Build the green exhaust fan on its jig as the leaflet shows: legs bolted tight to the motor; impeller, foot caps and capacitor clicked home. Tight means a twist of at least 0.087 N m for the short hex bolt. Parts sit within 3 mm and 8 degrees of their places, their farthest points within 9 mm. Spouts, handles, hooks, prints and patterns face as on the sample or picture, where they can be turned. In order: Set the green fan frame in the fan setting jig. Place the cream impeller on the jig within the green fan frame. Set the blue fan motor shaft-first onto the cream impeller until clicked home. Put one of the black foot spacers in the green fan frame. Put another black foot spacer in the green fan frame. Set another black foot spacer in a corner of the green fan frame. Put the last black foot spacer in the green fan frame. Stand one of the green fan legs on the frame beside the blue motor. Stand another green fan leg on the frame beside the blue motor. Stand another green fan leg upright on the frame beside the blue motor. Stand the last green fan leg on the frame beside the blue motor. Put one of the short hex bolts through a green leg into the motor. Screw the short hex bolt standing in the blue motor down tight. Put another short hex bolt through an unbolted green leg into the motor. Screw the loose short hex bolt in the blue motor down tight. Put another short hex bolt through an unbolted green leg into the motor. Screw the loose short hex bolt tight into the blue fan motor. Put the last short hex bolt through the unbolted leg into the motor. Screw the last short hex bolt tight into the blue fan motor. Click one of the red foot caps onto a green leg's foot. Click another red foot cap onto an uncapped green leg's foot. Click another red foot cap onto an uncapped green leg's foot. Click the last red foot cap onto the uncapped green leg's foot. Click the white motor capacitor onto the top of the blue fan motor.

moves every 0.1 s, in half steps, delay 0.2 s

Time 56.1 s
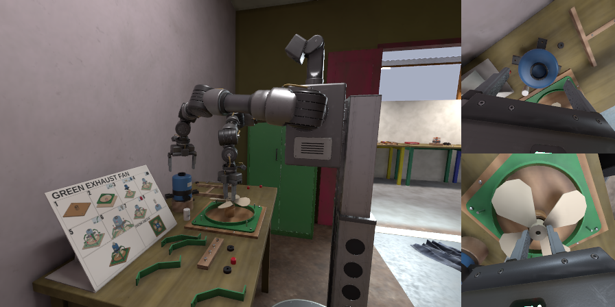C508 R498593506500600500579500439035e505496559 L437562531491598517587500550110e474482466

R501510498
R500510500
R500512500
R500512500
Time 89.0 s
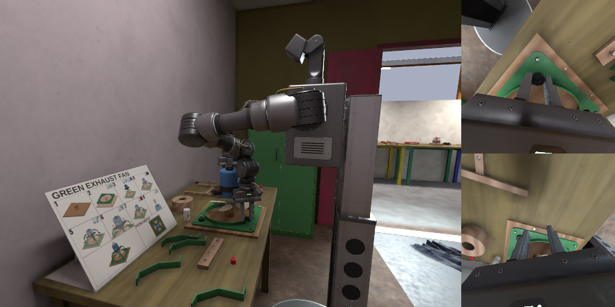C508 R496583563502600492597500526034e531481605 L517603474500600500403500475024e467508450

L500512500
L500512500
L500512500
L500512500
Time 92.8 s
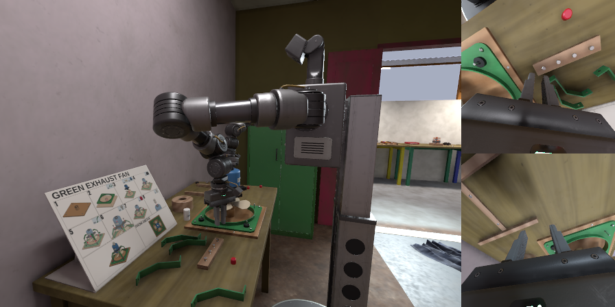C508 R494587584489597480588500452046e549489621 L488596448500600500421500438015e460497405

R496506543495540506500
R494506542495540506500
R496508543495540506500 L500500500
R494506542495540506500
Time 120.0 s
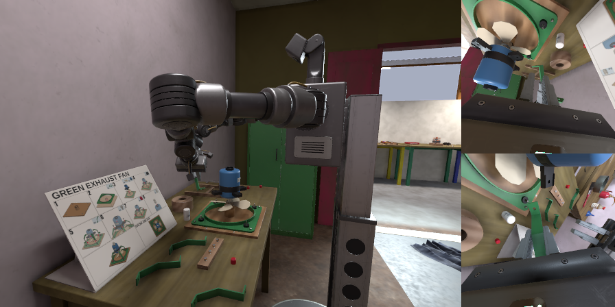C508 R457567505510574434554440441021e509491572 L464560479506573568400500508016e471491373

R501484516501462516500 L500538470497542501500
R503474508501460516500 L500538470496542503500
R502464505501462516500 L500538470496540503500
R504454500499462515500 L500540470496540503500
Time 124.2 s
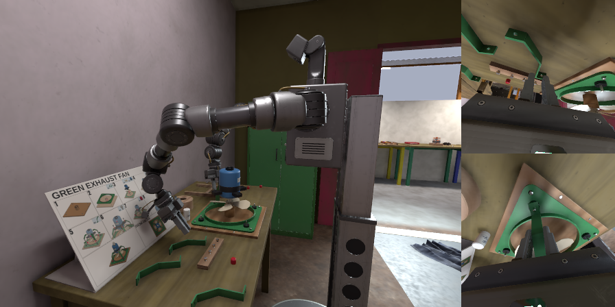C508 R483594532513597479586499550021e512489579 L460602446557582498503500600016e460503418

hold
hold
hold
R500500500500500500515 L507510499
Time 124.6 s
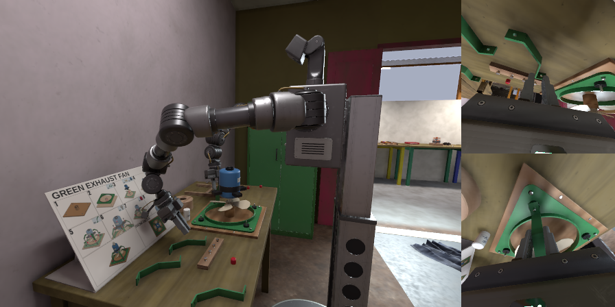C508 R483594532513597479586499550021e512489579 L460602446557582498503500600016e460503418

L514520498
L523532499
L527538500
L530540500
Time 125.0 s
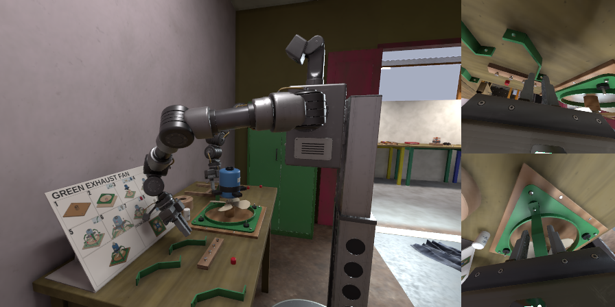C508 R483594532513597479586499550036e512489579 L462604446557582499503500600016e460505417

L525536499
L518524500
L512514499
R500500500
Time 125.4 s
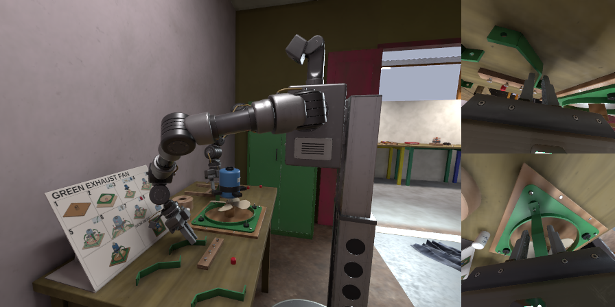C508 R483594532513597479586499550036e512489579 L467612445557582498503500600016e461510415

hold
hold
L500500500500500500484
hold
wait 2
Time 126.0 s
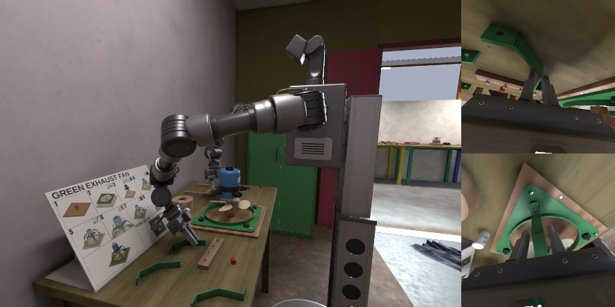C508 R483594532513597479586499550036e512489579 L468613445557582498503500600016e462511415

hold
hold
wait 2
R498484504 L500484500
R496466507 L499464502502502501500
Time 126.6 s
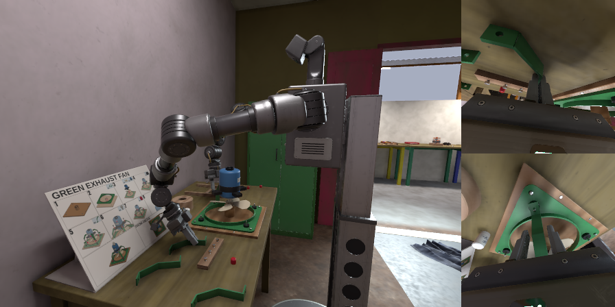C508 R483594532513597479586499550036e512489579 L468613445557582498503500600003e462511415

R494446512 L495434502505508507500
R496434516500498500500 L490412502511516514500
R500418530504488502500 L485398503517522520500
R512410542506474505500 L486398506521526520500
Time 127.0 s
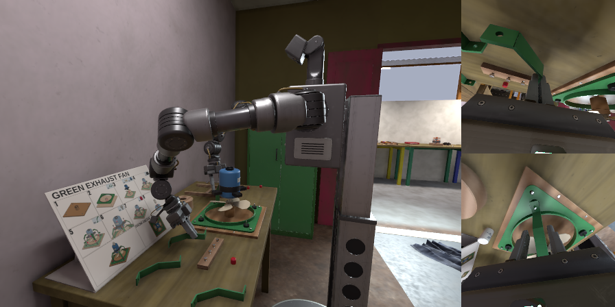C508 R482587533513597479586499551036e513485580 L467604446555584498507498600003e461506412

R525408556508466506500e533406519 L486400506524528519500
R536410566508462506500e543408527 L487402507527528518500
R539412568510460507500e549426539 L494408512525526517500
R541412569509460509500e557434546 L501412523526526516500
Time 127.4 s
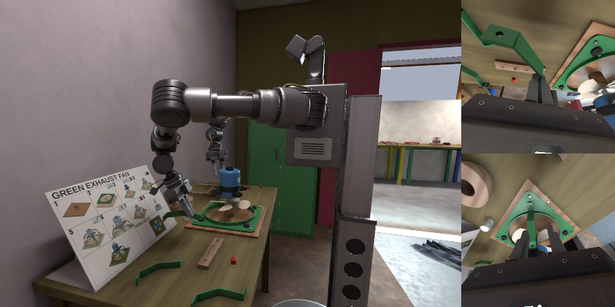C508 R485569542512598485576500565036e518470584 L464584447542591503526485595003e461490400

R538412569507460508500 L512416533526528516500
R537414569507462508500 L521422542526528516500e517452473
R530430554505468507500 L532428551527528514500e514458482
R524450537504476505500 L540434561527528514500
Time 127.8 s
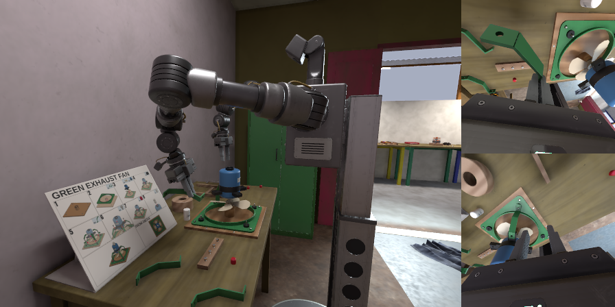C508 R493552556509599494555500583036e529455593 L465567451533594512546473585003e464478391

R512474520 L551440571527528514500
R503492508 L560448581527528514500
R499500502500500500500 L568454587528526512500
L575458591528526512500e495486536
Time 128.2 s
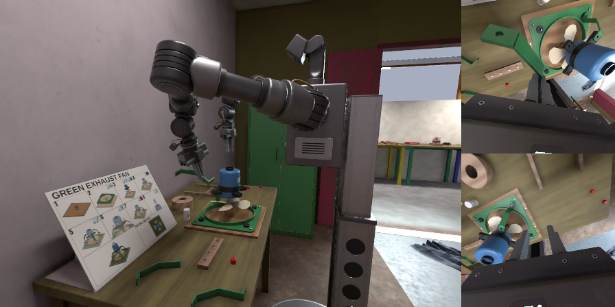C508 R497543563507600497543500590036e539446597 L474554464526594523564465568003e466470389

R500500500 L576462592526524511500e492488550
L580464593526524511500e490488558
L578466592525522508500e491490565
L578468592525522508500
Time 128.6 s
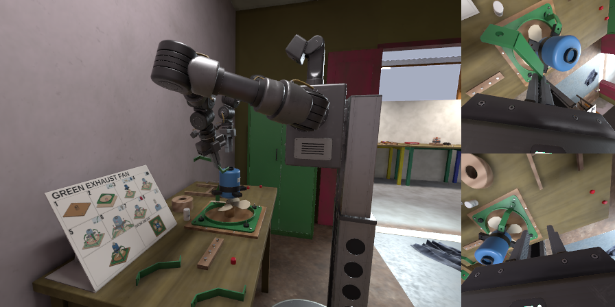C508 R497543563507600497543500590036e539446597 L488546482523591535578461549003e465468396

L577474594527522509500
L577482594526520511500
L576500596525516513500
L573518594526512516500e500524613
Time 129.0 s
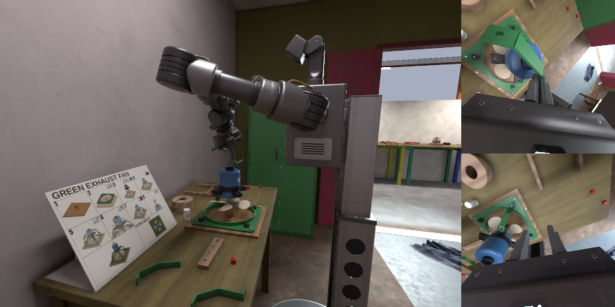C508 R497543563507600497543500590036e539446597 L504540501524585547587459529003e464466411

L567540593525508517500e505540620
L557556586522502518500
L547574579518494521500
L540586570518490523500
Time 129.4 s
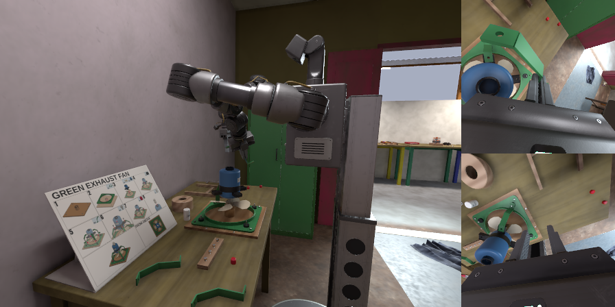C508 R497543563507600497543500590036e539446597 L518545520519579559592465516003e463471433

L536594566516486522500
L529598560514484521500e547596605
Re500498500 L526604550513480523500e556598601
L518600534512478524500e559600582
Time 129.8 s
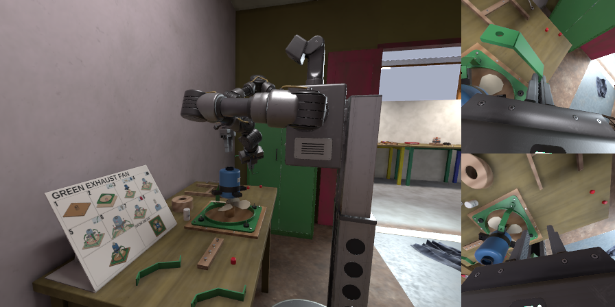C508 R497543563507600497543500590036e539446597 L526562534504573568595476519003e468487456

L508578506510478523500e547598554
L498560478507480517500e534596522
L491542466506482514500e528596508
L493536465505486512500e537632481
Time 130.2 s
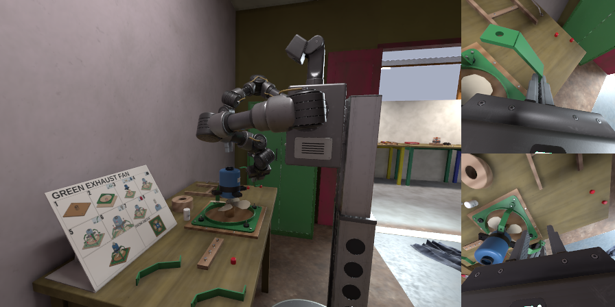C508 R497543563507600497543500590036e539446597 L530579539484566573594488531003e479507472

L499528472506488510500e545692431
L492526469504488509500e554710388
L484526462502488510500e552662392
L484522458502488510500e536594422
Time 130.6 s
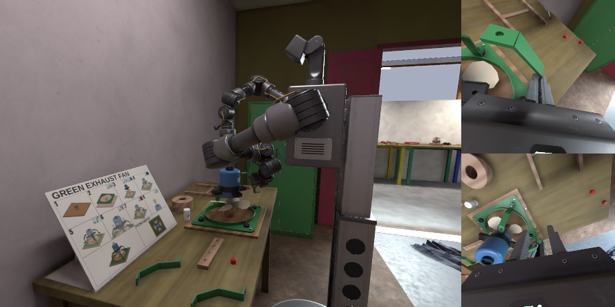C508 R497543563507600497543500590036e539446597 L530585534474562574592493539003e485533468

L489518465503490508500e520546449
L492518469501490507500e507526465
L494520472501490507500e499514475
L496522478e493494496
